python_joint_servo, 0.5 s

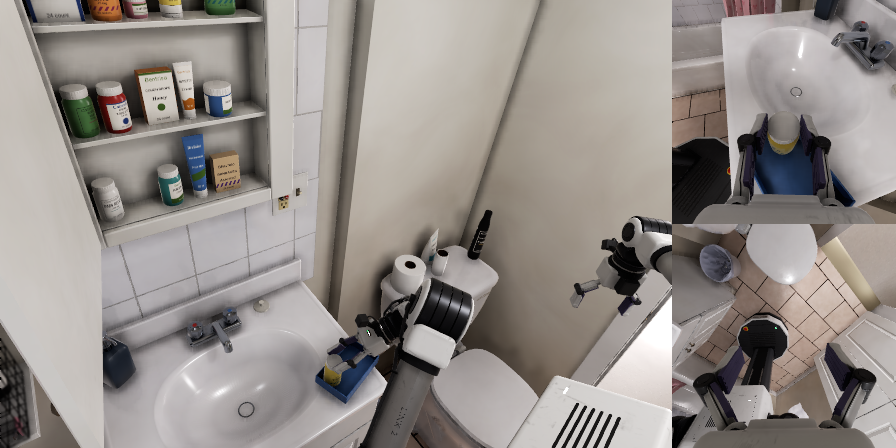R joints 156 0 72 0 -85 0, 563 -249 1193, 0 0 -100, 0 -100 0, 96. L joints 140 -15 107 -35 -73 147, 443 331 975, -39 75 -54, 89 46 0, 41. Torso joints 565. Camera -179 289 1867, 80 10 -60, 17 -98 7
right.servo_j([2.731, 0.000, 1.249, 0.000, -1.482, 0.000])
right.gripper.move(0.096)
left.servo_j([2.445, -0.255, 1.863, -0.616, -1.278, 2.562])
left.gripper.move(0.041)
torso.move(0.565)

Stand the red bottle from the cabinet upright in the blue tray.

left.servo_j([2.439, -0.254, 1.862, -0.616, -1.274, 2.565])
left.gripper.move(0.050)
